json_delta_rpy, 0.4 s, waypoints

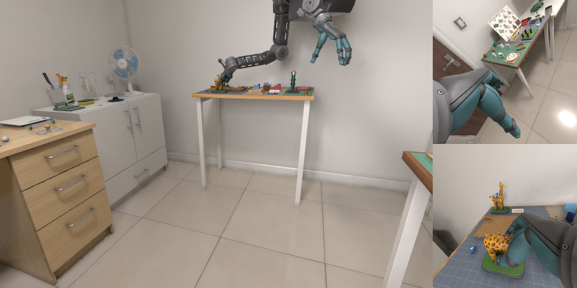R 351 -520 890, 42 -50 -76, -72 -69 6, 31, tips 15 15 124, 15 78 125, 6 44 70, -10 42 62. L 271 410 1039, 7 -4 -100, 27 -96 6, 96, tips 15 12 123, 21 -106 124, 4 -106 125, -13 -107 122. Base. Camera 970 1143 1063, -30 -89 -34, -94 34 -3

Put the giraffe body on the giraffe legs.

{"right": {"position": {"x": -4.5, "y": 5.8, "z": 11.2}, "rotation": {"roll": 0.0, "pitch": -0.1, "yaw": 0.0}, "thumb": {"thumb_x": -0.3, "thumb_y": -0.6, "thumb_z": 0.0}, "index": {"index_x": 0.1, "index_y": 0.4, "index_z": -0.1}, "middle": {"middle_x": -1.0, "middle_y": 0.7, "middle_z": 8.7}, "ring": {"ring_x": 0.0, "ring_y": -1.8, "ring_z": 4.4}}, "left": {"position": {"x": 0.3, "y": -0.6, "z": -0.1}}, "base": {"forward": 0.0, "left": 0.1, "turn_left": 0.0}}
